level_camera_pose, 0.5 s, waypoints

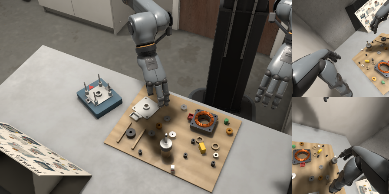R 11 816 700, 0 100 1, 30 1 -96, 91, tips 17 -8 123, 28 100 125, 6 101 125, -13 40 67. L 332 722 625, 0 100 0, 56 0 83, 96, tips 17 13 122, 29 -106 123, 6 -107 125, -18 -107 121. Base. Camera 1038, -3 77 64, 100 3 0
R503704425500600501530501404091t500500500i500500500m500500500r500500500 L583680406500600500556500583096t500500500i500500500m500500500r500500500 B500500500

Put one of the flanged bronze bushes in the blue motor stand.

R503713425500600501529501404050t500520501i498477500m500476500r500500499
